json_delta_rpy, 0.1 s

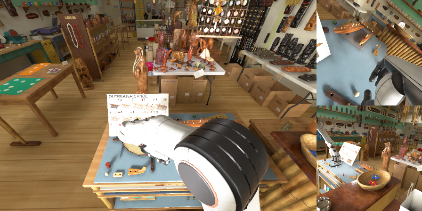R 383 325 77, 2 0 -100, 42 -91 1, 14, tips 25 42 154, 24 92 156, 9 62 105, -14 57 94, -30 55 85. Base. Camera 20 191 758, 72 30 -62, 38 -92 0

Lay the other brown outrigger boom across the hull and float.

{"arm": {"position": {"x": -10.8, "y": 10.0, "z": -8.7}, "rotation": {"roll": -0.1, "pitch": 0.0, "yaw": 0.2}}}
